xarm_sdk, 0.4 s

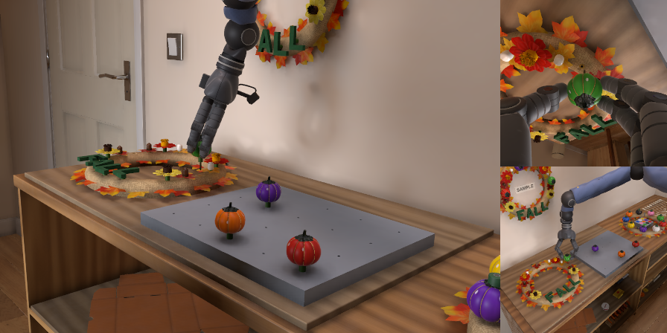R 844 -115 123, -14 30 -94, -91 -41 0, 39, tips 0 -32 176, 15 31 178, -15 30 178. Camera -162 -802 372, 85 47 -24, 49 -87 3
arm.set_servo_cartesian([844.4, -115.3, 122.7, -180.0, 19.3, -65.8])
arm.set_gripper_position(220)
arm.move_thumb(0.0, -31.6, 176.4)
arm.move_index(15.2, 30.9, 178.0)
arm.move_middle(-15.2, 29.6, 177.8)

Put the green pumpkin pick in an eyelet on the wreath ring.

arm.set_servo_cartesian([847.8, -113.7, 117.6, -180.1, 19.1, -65.8])
arm.set_gripper_position(143)
arm.move_thumb(0.0, -27.3, 174.8)
arm.move_index(15.2, 27.3, 177.3)
arm.move_middle(-15.2, 27.2, 177.2)
